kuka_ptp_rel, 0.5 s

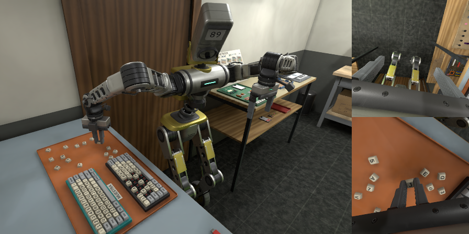R joints 127 44 85 122 77 58 59, -21 -533 49, 0 0 -100, 67 75 0, 17. L joints 111 16 -84 91 -69 101 -102, 399 13 243, 0 0 -100, 0 -100 0, 110. Torso joints 379. Base. Camera 822 -720 619, -71 52 -47, 57 82 4

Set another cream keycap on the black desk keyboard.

R: PTP_REL {A1 1.92, A2 -14.46, A3 9.77, A4 5.19, A5 -3.22, A6 -7.38, A7 -29.33}
R: GRIP(11.0)
L: PTP_REL {A1 -0.05, A2 0.00, A3 -0.03, A4 -0.02, A5 -0.04, A6 -0.03, A7 -0.04}
